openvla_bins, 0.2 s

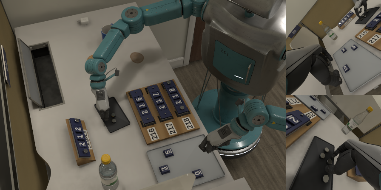R -162 84 1462, 0 61 79, 14 78 -61, 18, tips 15 23 125, 16 70 126, 7 43 74. L 253 192 1208, 0 62 79, 95 -26 20, 22, tips 16 -21 107, 16 -73 108, 7 -44 74. Base. Camera 1228, 0 -62 -79

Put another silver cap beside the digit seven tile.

128 130 131 128 128 128 49 128 128 128 128 128 128 128 128 128 128 128 128 128 128 128 59 128 128 128 128 128 128 128 128 128 128 128 128
